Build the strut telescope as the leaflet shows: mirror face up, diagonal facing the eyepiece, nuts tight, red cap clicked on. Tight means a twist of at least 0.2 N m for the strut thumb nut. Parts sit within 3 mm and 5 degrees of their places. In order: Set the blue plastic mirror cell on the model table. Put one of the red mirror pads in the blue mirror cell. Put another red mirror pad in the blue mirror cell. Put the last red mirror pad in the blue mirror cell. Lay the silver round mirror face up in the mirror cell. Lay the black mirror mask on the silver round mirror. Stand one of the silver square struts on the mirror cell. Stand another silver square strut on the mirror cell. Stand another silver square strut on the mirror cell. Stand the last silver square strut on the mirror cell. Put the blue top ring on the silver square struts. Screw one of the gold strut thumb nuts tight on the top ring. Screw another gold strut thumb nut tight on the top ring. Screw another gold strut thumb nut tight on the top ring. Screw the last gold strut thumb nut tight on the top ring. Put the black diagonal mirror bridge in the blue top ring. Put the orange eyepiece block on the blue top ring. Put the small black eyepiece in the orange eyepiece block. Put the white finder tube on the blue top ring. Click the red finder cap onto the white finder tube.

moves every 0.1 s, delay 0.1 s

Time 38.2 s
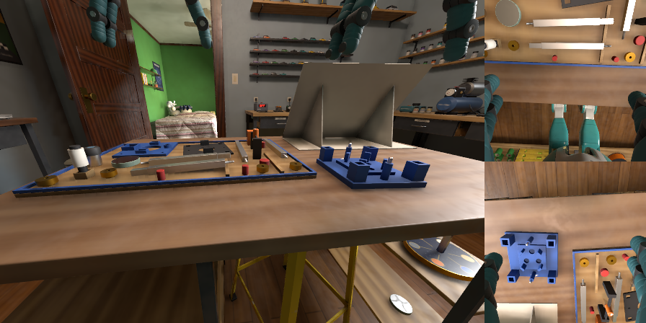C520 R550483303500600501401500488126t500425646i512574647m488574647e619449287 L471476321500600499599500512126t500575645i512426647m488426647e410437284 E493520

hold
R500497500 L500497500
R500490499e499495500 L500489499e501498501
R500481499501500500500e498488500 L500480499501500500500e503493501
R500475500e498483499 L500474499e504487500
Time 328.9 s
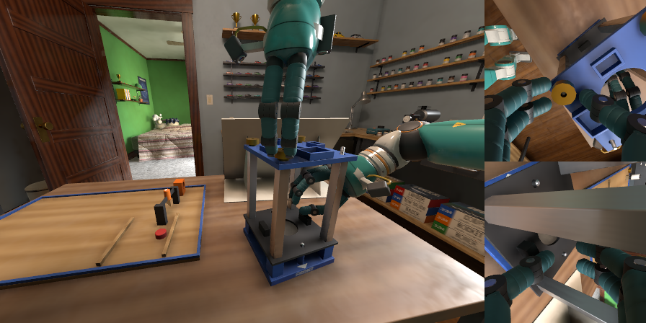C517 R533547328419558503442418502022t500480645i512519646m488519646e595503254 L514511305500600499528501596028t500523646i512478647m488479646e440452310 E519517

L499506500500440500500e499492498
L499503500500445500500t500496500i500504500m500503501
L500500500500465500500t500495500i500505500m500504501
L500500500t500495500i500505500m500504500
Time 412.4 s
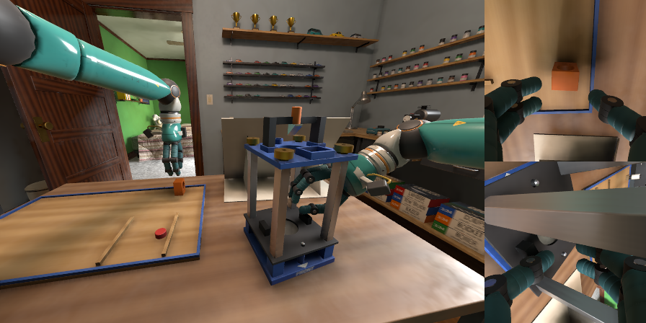C517 R531546327419558505442419503022t500480645i512519646m488519646e593503251 L444546377500600500491500600048t500533645i512468646m488468646e417474309 E519517

L501521500
Rt500498501 L501518500
L500517500
L500515501
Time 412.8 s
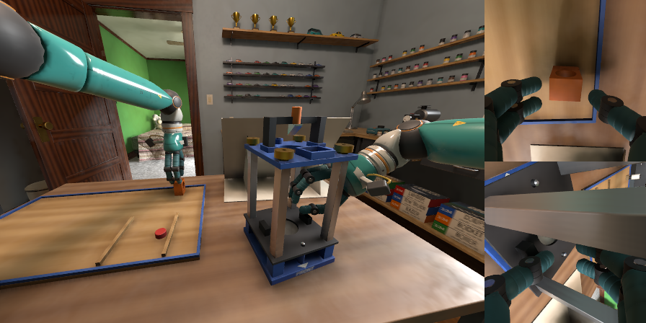C517 R531546327419558505442419503022t500480645i512519646m488519646e593503251 L445554377500600499491501600048t500533645i512468646m488468646e419478309 E519517

L500510500
Rt500498501
hold
hold
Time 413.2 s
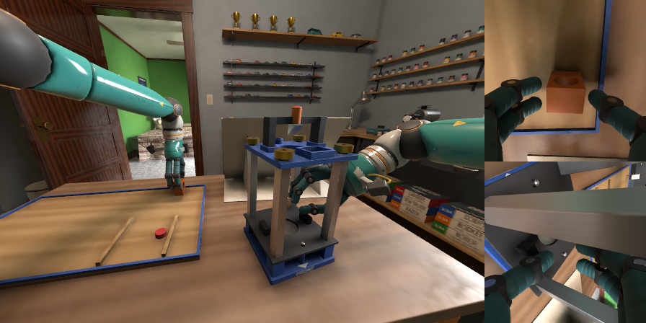C517 R531546327419558505442419503022t500480645i512519646m488519646e593503251 L444559377500600499491501600048t500533645i512468646m488468646e420481309 E519517

Lt500495500i500504500m500505500
hold
Li500504500
Lt500495500i500504500m500505500
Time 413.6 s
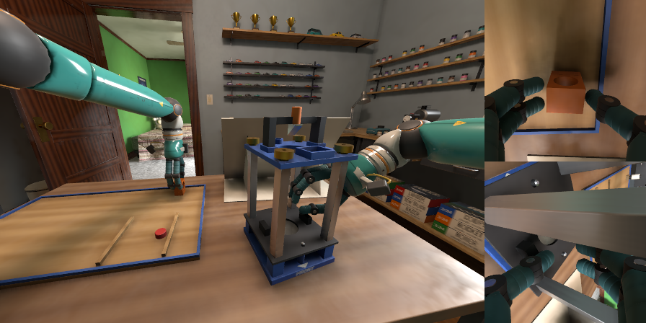C517 R531546327419558505442419503022t500480645i512519646m488519646e593503251 L444559377500600500491501600040t500529645i512471646m488472646e420481309 E519517

Li500504500m500505500
Lt500496500i500504500
Lt500501500i500504500m500499500
Lt500495499m500504499
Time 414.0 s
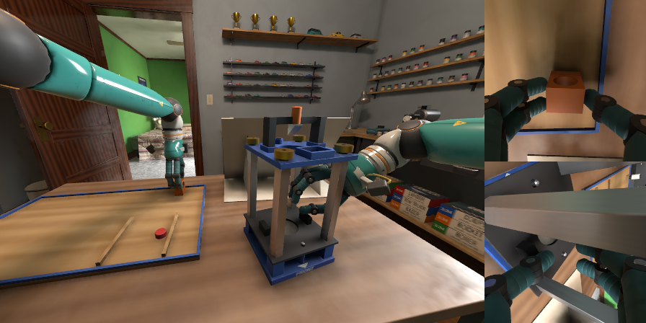C517 R531546327419558505442419503022t500480645i512519646m488519646e593503251 L444559377500600500491500600034t500526646i512475646m488475647e420481309 E519517

Lt500483494i500511497m500512496
Lt500473489i500518494m500521494
Lt500471487i500522492m500523492
Li500523492
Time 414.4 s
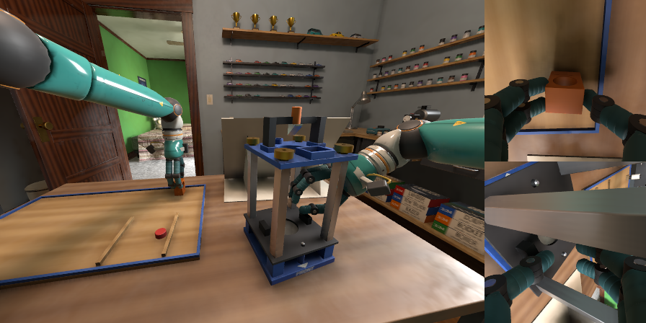C517 R531546327419558505442419503022t500480645i512519646m488519646e593503251 L444559377500600500491500600030t500523645i512476646m488476646e420481309 E519517

Lm500524492
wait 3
L500493500
L500485500
L500478500500501500500
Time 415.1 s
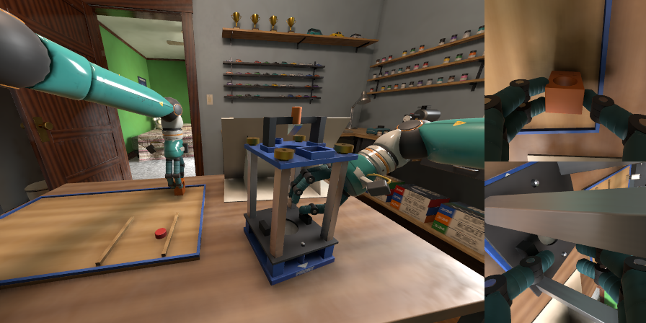C517 R531546327419558505442419503022t500480645i512519646m488519646e593503251 L445558377500600499491501600030t500523645i512476646m488476646e420480309 E519517

L501474500499502500500
L500464501500504500500
L500455500500507500500
L500449500500508501500
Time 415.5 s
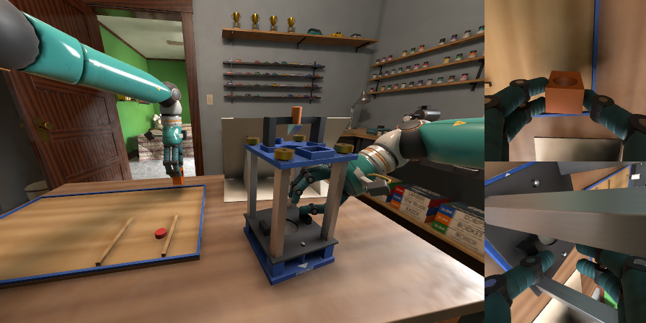C517 R531546327419558505442419503022t500480645i512519646m488519646e593503251 L445546377500600499495501600030t500523645i512476646m488476646e417474309 E519517

L501449499499508501500
L504448496499508500500
L510451492500509500500
L519458484500511500500
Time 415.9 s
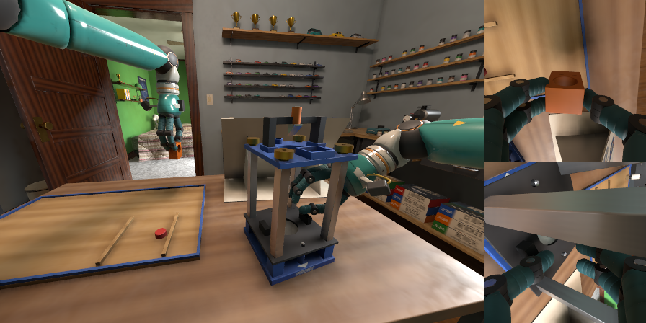C517 R531546327419558505442419503022t500480646i512519646m488519646e593503251 L445523377500600499507501600030t500523645i512476646m488476646e416463308 E519517

L529467476499513500500e496479495
L534475471499513500500
L537480469500513500500
L538482469500513500500
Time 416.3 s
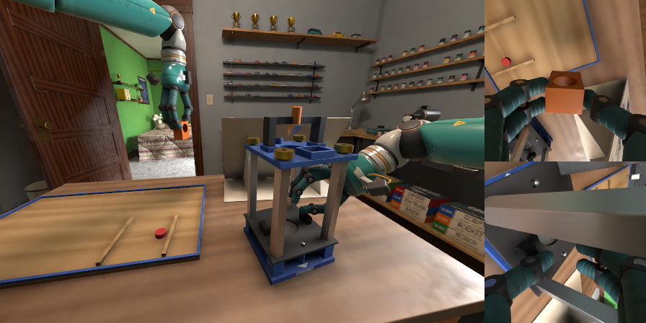C517 R531546327419558505442419503022t500480645i512519646m488519646e593503251 L457508367500600499525501597030t500523645i512476646m488476646e414454306 E519517

L538482469499513500500
L539483468499513500500
L539483468499513500500
L539482468499513500500
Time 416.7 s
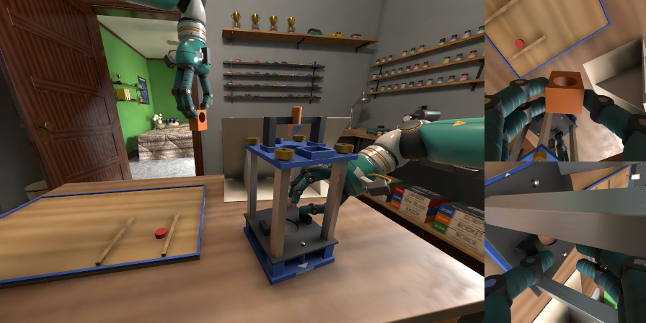C517 R531546327419558505442419503022t500480645i512519646m488519646e593503251 L473500353499600500543501590030t500523645i512476646m488476646e416450306 E519517

L538482468499513500500
L538482468499513500500
Rt500497500 L538482469500512500500e524487500
L538483469500512500500e526487499
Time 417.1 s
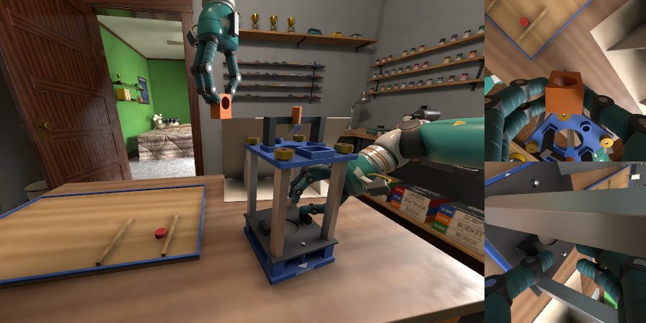C517 R531546327419558505442419503022t500480645i512519646m488519646e593503251 L490492339499600499560502580030t500523645i512476646m488476646e424446307 E519517

L538483469499513500500e528489499
L538482468499513500500
Rt500498501 L539483468499513500500
L539482468500513500500
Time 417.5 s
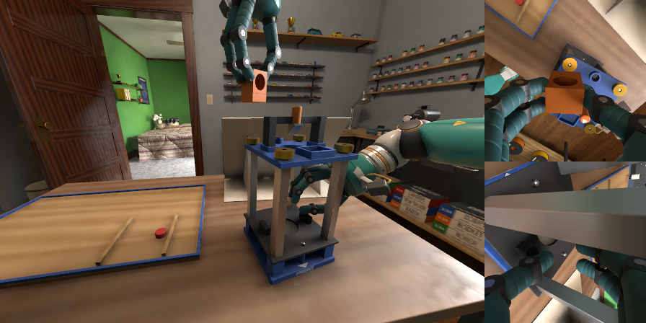C517 R531546327419558505442419503022t500480645i512519646m488519646e593503251 L506485325498600499574502567030t500523645i512476646m488476646e437440306 E519517

L538487469500514500500
L533504473500515499500
Rt500498501 L526522478499515499500
L515536488499513500500
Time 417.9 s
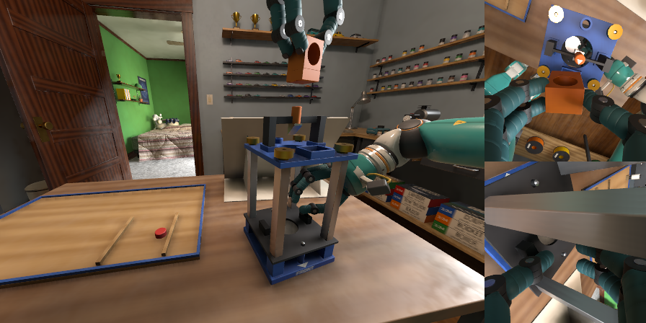C517 R531546327419558505442419503022t500480645i512519646m488519646e593503251 L522481312498600499587502550030t500523645i512476646m488476646e450438304 E519517

L505541496500511500500
L500537500500508500500
L500527500499505500500
L500515500
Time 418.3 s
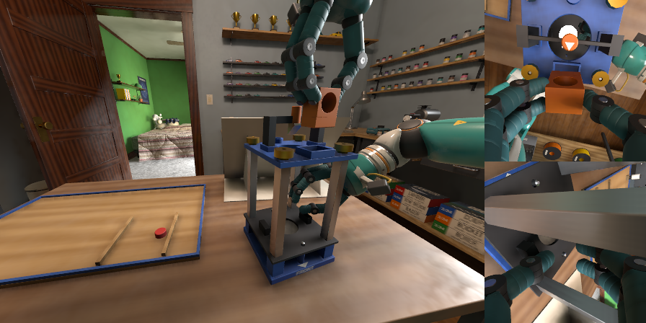C517 R531546327419558505442419503022t500480645i512519646m488519646e593503251 L526496309498600499594502534030t500523645i512476646m488476646e453446306 E519517

L500505500500501499500
hold
hold
L500504501500500501500
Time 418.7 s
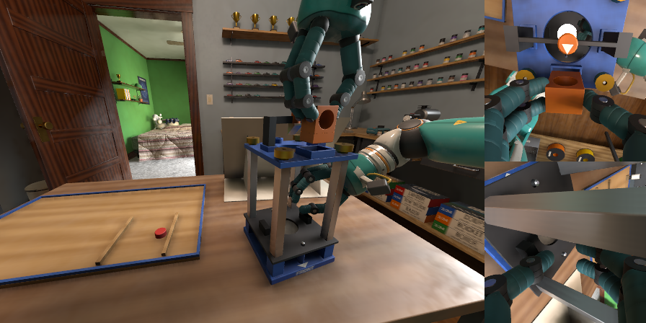C517 R531546327419558505442419503022t500480646i512519646m488519646e593503251 L526500308499600499595502532030t500523645i512476646m488476646e452448307 E519517

L500508501
L500509501
L500507500
L500507500
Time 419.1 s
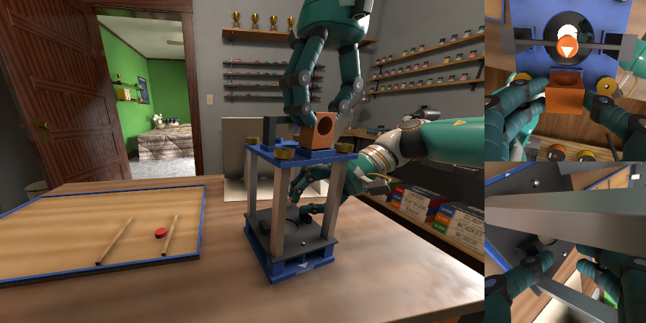C517 R531546327419558505442419503022t500480646i512519646m488519646e593503251 L526503309498600499595503532030t500523645i512476646m488476646e453449307 E519517

L500510501
L500510501499500501500
L499509502
hold
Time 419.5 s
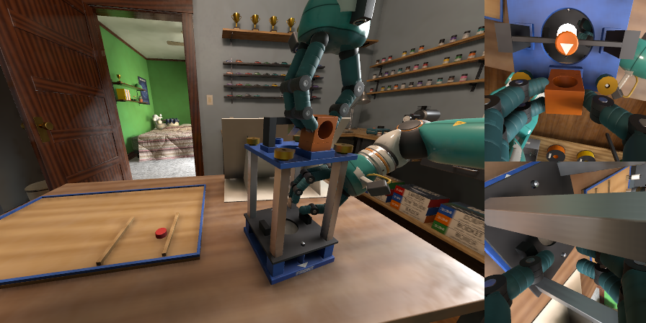C517 R531546327419558505442419503022t500480646i512519646m488519646e593503251 L526504308498600499595502532030t500523644i512476646m488476646e453450308 E519517

hold
L499503503
L499498503
L499494502
